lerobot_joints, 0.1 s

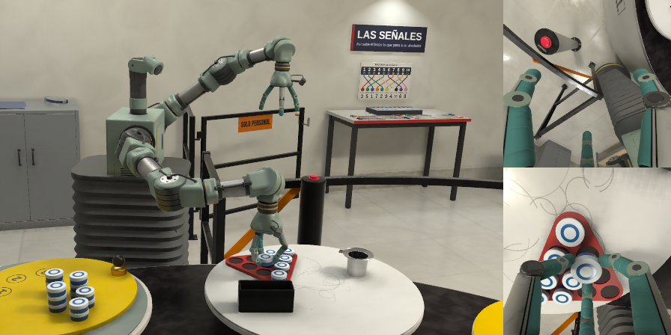R joints 69 65 -59 77 -144 122 -21, 492 -528 148, 0 0 -100, -98 21 0, 40, tips 0 -29 146, 23 14 146, -24 14 146. L joints 131 5 -117 39 -101 139 -112, 560 102 500, 0 0 -100, 0 -100 0, 142, tips 0 82 147, 71 -41 147, -71 -41 147. Torso joints 335. Base. Camera 394 -2067 837, 3 97 -26, 100 -2 4
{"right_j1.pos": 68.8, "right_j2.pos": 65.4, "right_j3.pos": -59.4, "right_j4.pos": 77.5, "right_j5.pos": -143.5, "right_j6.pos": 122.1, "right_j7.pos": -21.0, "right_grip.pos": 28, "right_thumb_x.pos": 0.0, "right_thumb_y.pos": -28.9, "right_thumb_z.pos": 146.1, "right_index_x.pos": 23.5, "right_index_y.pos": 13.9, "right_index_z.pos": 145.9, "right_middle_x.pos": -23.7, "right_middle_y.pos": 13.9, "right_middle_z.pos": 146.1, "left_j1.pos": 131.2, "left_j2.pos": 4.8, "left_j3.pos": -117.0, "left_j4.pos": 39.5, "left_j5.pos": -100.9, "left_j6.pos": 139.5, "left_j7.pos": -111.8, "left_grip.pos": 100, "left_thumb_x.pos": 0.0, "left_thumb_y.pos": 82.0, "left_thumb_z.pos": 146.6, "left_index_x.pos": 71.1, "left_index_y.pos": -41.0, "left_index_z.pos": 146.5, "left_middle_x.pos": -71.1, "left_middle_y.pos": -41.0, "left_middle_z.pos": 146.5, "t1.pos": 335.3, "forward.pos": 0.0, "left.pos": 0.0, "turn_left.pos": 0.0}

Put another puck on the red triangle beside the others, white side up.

{"right_j1.pos": 67.6, "right_j2.pos": 65.4, "right_j3.pos": -58.9, "right_j4.pos": 77.8, "right_j5.pos": -143.2, "right_j6.pos": 121.0, "right_j7.pos": -20.2, "right_grip.pos": 18, "right_thumb_x.pos": 0.0, "right_thumb_y.pos": -18.3, "right_thumb_z.pos": 142.5, "right_index_x.pos": 9.8, "right_index_y.pos": 6.1, "right_index_z.pos": 140.1, "right_middle_x.pos": -9.8, "right_middle_y.pos": 6.1, "right_middle_z.pos": 140.3, "left_j1.pos": 131.2, "left_j2.pos": 4.8, "left_j3.pos": -117.0, "left_j4.pos": 39.5, "left_j5.pos": -100.9, "left_j6.pos": 139.5, "left_j7.pos": -111.8, "left_grip.pos": 100, "left_thumb_x.pos": 0.0, "left_thumb_y.pos": 82.0, "left_thumb_z.pos": 146.6, "left_index_x.pos": 71.1, "left_index_y.pos": -41.0, "left_index_z.pos": 146.5, "left_middle_x.pos": -71.1, "left_middle_y.pos": -41.0, "left_middle_z.pos": 146.5, "t1.pos": 335.3, "forward.pos": 0.0, "left.pos": 0.0, "turn_left.pos": 0.0}
